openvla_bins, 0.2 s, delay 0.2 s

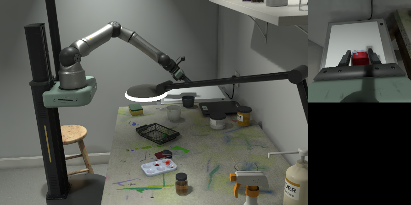R 229 -122 2219, 75 61 24, 4 33 -94, 54. Base. Camera 698, -4 -94 -34

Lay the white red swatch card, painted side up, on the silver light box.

129 128 129 128 128 128 124 128 128 128
